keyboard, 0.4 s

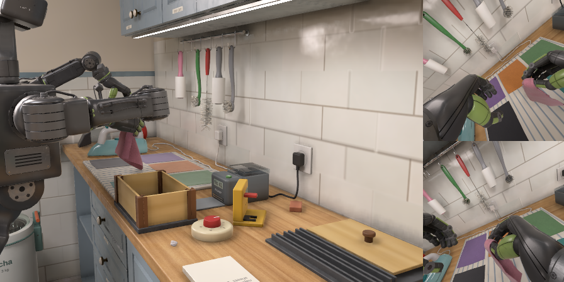R -301 204 1553, -2 43 90, 100 -4 4, 0, tips 17 45 122, 21 58 125, 4 60 125, -12 54 122, -28 56 110. L -357 160 1637, -1 100 1, -91 -1 -41, 40, tips 15 -19 124, 21 -74 125, 4 -75 125, -12 -75 122, -27 -76 109. Base. Camera 406, 0 17 99, 100 1 0

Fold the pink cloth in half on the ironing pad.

R> r11 k7 q6 l5 L> a5 r14 w10 e4
